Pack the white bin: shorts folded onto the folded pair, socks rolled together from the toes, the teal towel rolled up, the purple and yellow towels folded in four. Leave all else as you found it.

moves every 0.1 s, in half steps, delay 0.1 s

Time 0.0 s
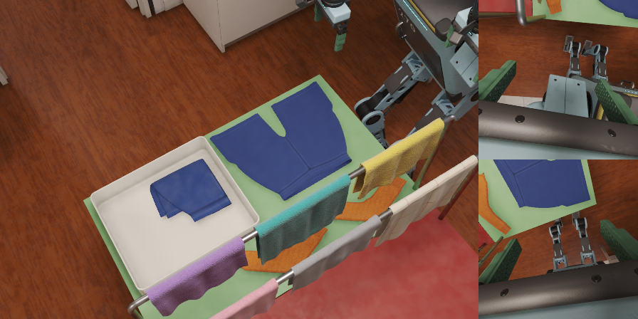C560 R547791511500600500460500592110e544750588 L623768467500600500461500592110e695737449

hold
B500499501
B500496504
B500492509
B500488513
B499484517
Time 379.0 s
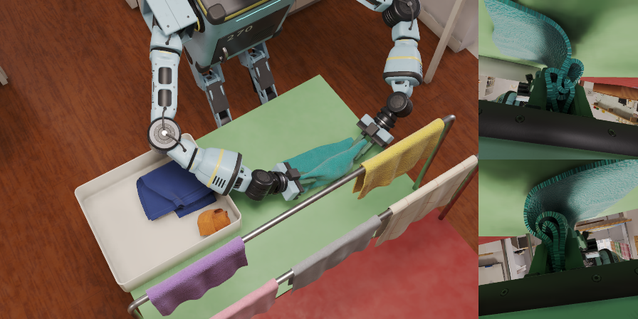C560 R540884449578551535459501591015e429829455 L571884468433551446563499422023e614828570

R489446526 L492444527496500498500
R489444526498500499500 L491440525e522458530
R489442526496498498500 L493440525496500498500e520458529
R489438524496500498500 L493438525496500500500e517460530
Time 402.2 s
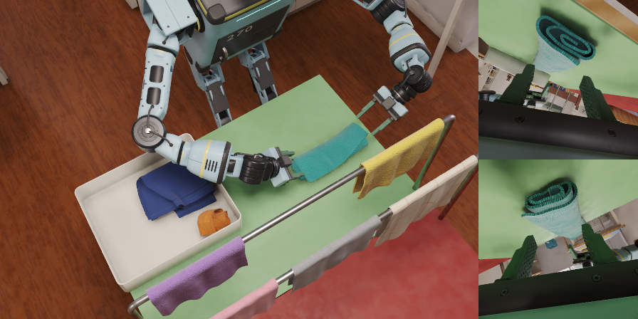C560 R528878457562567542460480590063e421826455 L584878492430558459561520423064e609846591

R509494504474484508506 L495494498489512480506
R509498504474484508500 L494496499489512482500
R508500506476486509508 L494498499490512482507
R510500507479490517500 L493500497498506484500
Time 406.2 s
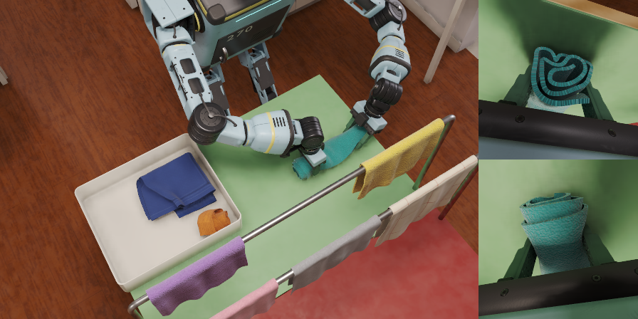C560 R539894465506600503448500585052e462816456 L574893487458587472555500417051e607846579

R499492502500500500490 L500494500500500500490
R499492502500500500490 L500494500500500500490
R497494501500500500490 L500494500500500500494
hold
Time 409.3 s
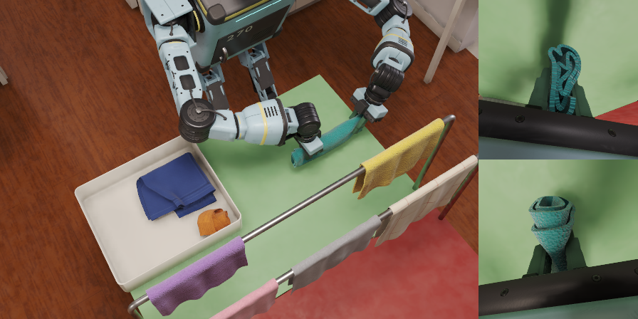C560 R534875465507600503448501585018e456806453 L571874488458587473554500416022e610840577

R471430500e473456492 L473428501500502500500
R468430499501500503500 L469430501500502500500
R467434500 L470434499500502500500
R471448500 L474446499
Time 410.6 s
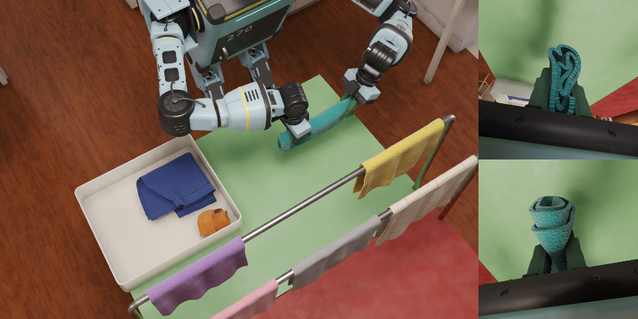C560 R524852465506600504448500585018e444793450 L561851488457586474552500415022e611832569

B500489500
B500486501
B500483501
B500480500
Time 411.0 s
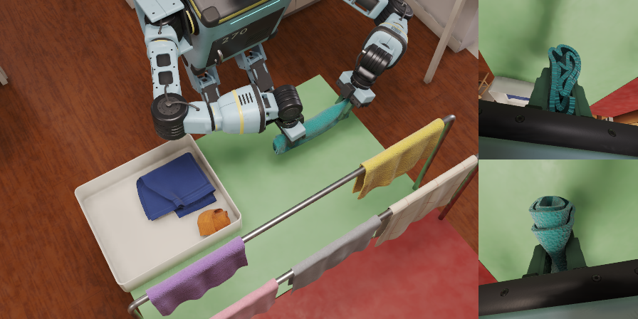C560 R519852462506600504447500585018e440793447 L557851485457586473552500415022e607832566

B499478500
B499475501
B500472501
R498498499 B500470501
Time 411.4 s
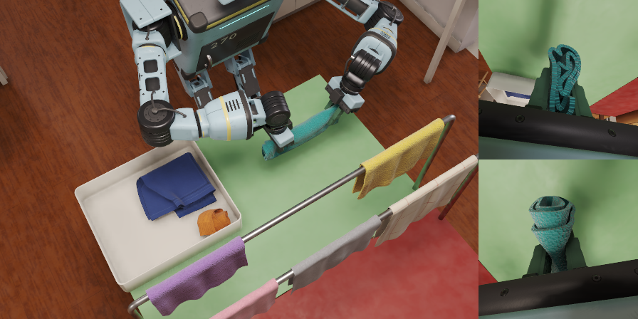C560 R511852457506600504447500585018e432793443 L548851480457586473553500415022e599832562

B500469500
B500467500
B500465501
B499464501
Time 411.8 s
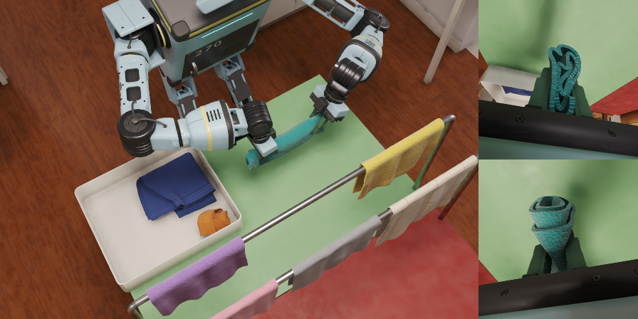C560 R499852449506600504447500585018e420793435 L536851472457586473553500415022e587832555

B499463501
B500462501
B500462501
B500462501
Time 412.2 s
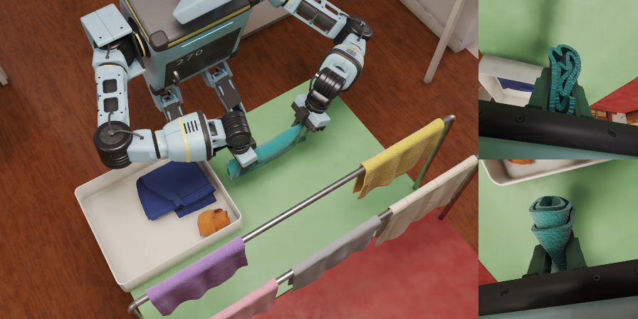C560 R484852441506600504447500585018e407793427 L522851464458586473553500415022e573832547

B499462501
B499462501
B500462501
B500463501
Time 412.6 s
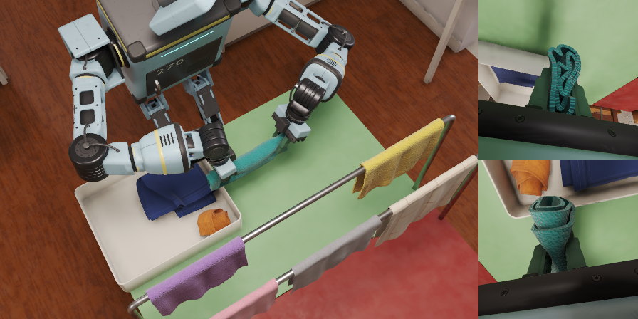C560 R470852433506600504447500585018e392793418 L507851456458587473553500415022e558832538

B500465500
B499466500
B499467501
B500469501
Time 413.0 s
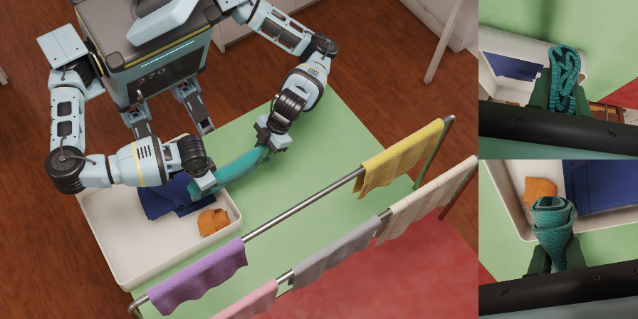C560 R457852424506600504447500585018e379793410 L494851448458587473553500415022e545832530

B500472501
B500474501
B500477500
B500479500
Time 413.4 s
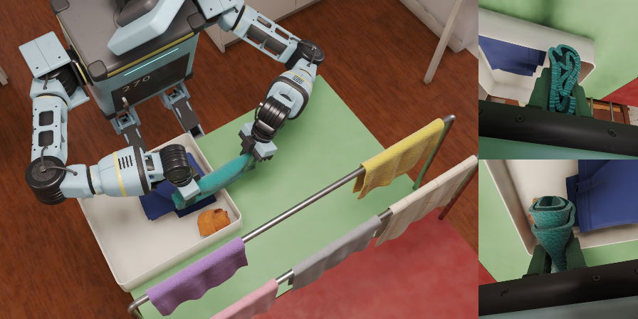C560 R447852418506600504446500584018e369793403 L484851441458587473554500416022e534832524

B499482500
B499484501
B500487501
B500491500
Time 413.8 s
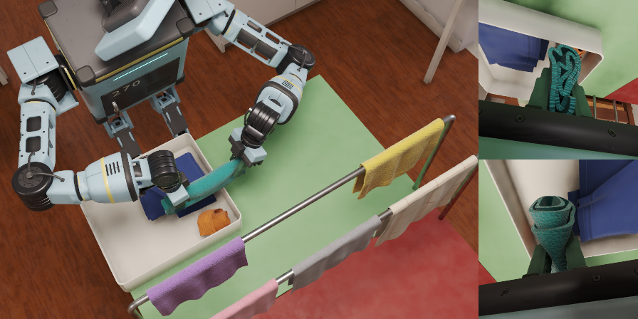C560 R440852414506600504446500584018e361793398 L477851438458587473554500416022e526832520

B500494500
hold
hold
B500499500
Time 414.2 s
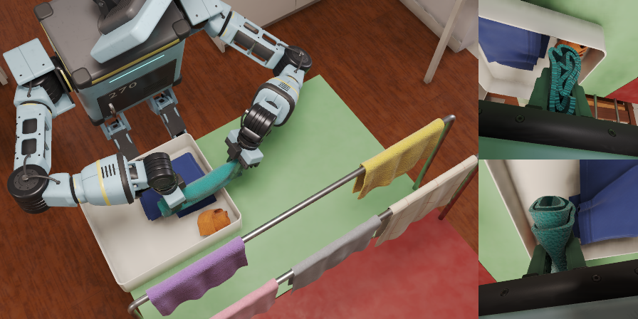C560 R438852413506600504446500584018e359793397 L475851436458587473554500416022e524832518

hold
B500497500
B500496500
B500495500
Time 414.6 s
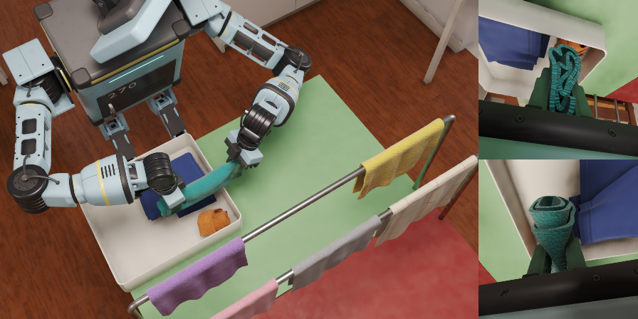C560 R438852413506600504446500584018e359793396 L475851436458586473554500416022e523832518

B500494500
B500493500
B500493500
B500493500
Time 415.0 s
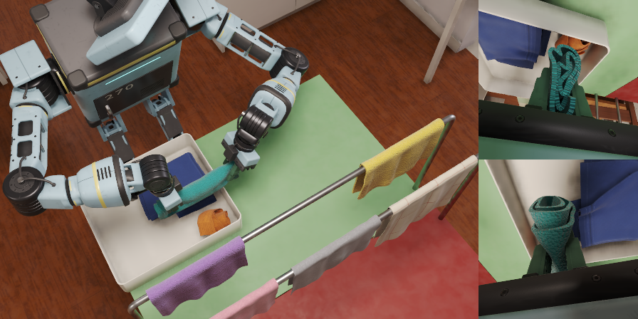C560 R436852411506600504446500584018e356793395 L472851435458587473554500416022e521832517

B500492500
B500491500
B500491500
B500490500
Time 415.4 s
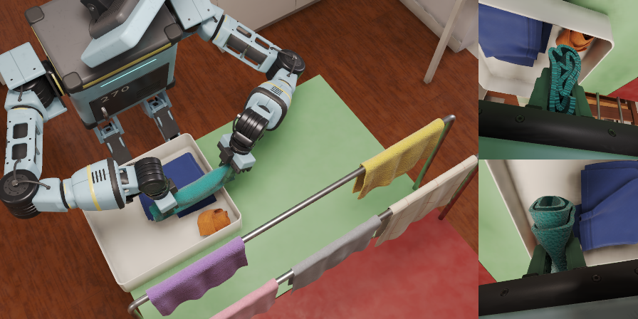C560 R432852409506600504446500584018e353793393 L469851433458586473554500416022e518832515

B500490501
B500490501
B500490500
B500489500
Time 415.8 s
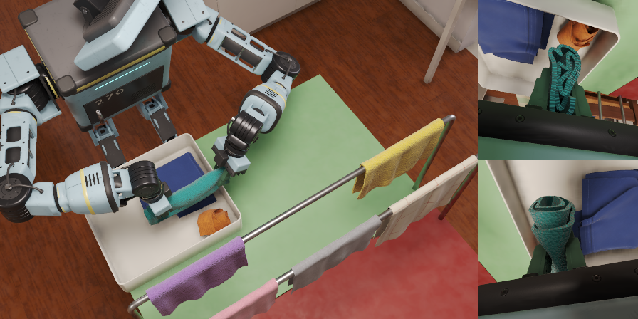C560 R429852407506600504446500584018e350793391 L466851430458587473554500416022e515832513

B500489500
B499489500
B499490500
B500490501
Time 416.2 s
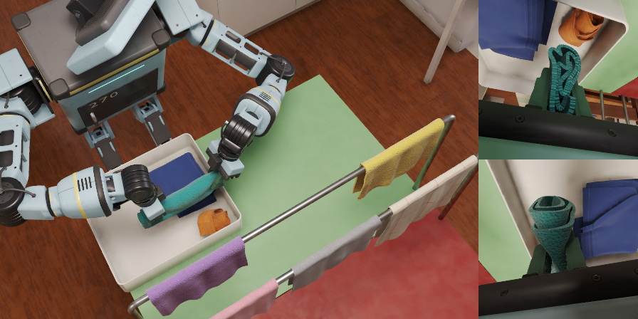C560 R425852404506600504446500584018e346793388 L461851428458587473554500416022e510832510

B500490501
B500491500
B500491500
B500491500
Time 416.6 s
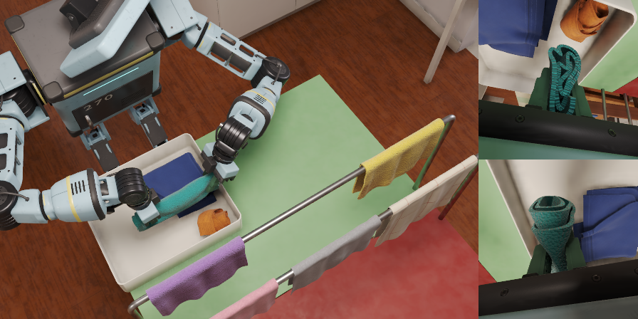C560 R421852402506600504446500584018e342793386 L458851426458587473554500416022e507832508

B500492500
B500493500
B500494500
B500495500
